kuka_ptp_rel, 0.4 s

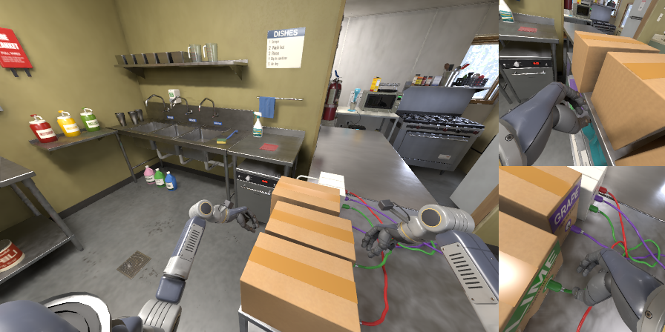R joints 39 62 -51 69 56 -88 26, 591 -237 112, -30 35 -89, 94 -7 -34, 30, tips 15 24 124, 24 69 125, 6 70 126, -9 40 66, -21 39 59. L joints 33 32 -23 78 59 -74 2, 579 172 75, -5 -71 -71, -100 7 0, 8, tips 15 -35 124, 24 -58 126, 6 -59 125, -10 -40 66, -22 -39 59. Torso joints 640. Base. Camera 121 30 638, 82 29 -49, 33 -94 0

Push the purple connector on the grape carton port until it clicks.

R: PTP_REL {A1 -1.48, A2 0.45, A3 0.31, A4 -1.84, A5 -1.07, A6 2.98, A7 -0.85}
R: GRIP(30.1)
L: PTP_REL {A1 -1.28, A2 1.60, A3 0.23, A4 -2.91, A5 0.62, A6 1.80, A7 -1.11}
L: GRIP(8.6)
